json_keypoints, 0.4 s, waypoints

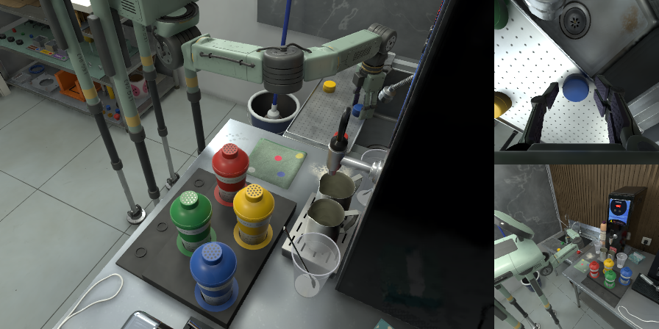R 682 345 810, 0 0 -100, 82 -58 0, 62. Base. Camera 980 -653 1578, -42 54 -73, 79 61 0
{"arm": {"points": [681.4, 344.9, 930.1, 648.1, 368.2, 810.0, 714.9, 320.9, 810.2]}, "base": [0.0, 0.0, 0.000]}

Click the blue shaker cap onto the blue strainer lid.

{"arm": {"points": [681.4, 344.8, 929.9, 667.4, 354.6, 809.9, 695.7, 334.6, 809.9]}, "base": [-0.1, 0.0, 0.000]}
